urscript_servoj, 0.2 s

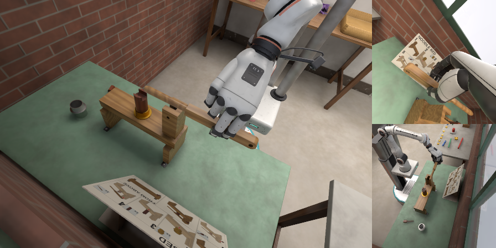R joints -1 -20 117 -25 53 -14, 526 -11 366, 3 -18 -98, 100 5 2, 19, tips 22 45 176, 34 85 178, 9 86 178, -14 61 80, -31 60 72. Torso joints 413. Base. Camera 850 11 757, -56 -22 -80, -49 86 11
servoj([-0.0261, -0.3571, 2.0354, -0.4330, 0.9223, -0.2400])
rq_move(220)
set_thumb([0.022, 0.045, 0.176])
set_index([0.034, 0.085, 0.178])
set_middle([0.009, 0.086, 0.178])
set_ring([-0.014, 0.061, 0.080])
set_little([-0.031, 0.060, 0.072])
set_torso([0.413])
set_base([0.000, 0.000, 0.0000])

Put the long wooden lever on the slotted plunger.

servoj([0.1346, -0.3422, 2.0099, -0.3036, 0.9143, -0.4555])
rq_move(247)
set_thumb([0.025, 0.072, 0.166])
set_index([0.031, 0.071, 0.173])
set_middle([0.008, 0.073, 0.172])
set_base([0.000, 0.000, 0.0003])
